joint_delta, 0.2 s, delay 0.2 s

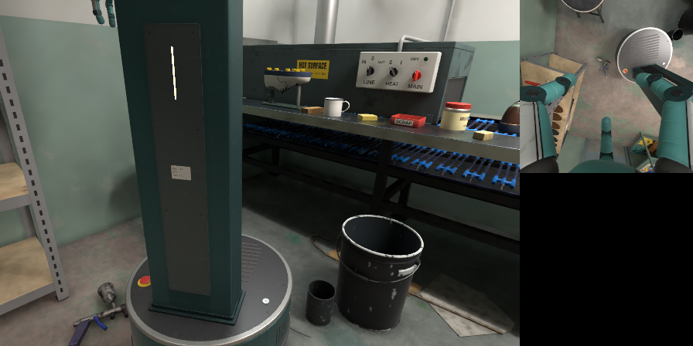R joints -83 4 123 -21 -91 -153, 163 340 1015, 0 0 -100, -67 -75 0, 99, tips 0 -58 152, 50 29 152, -50 29 153. Torso joints 823. Base. Camera -755 -281 910, 92 16 -35, 18 -98 3

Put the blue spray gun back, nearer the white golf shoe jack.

R508500500506502495501t500500500i500500500m500500500 B442500511
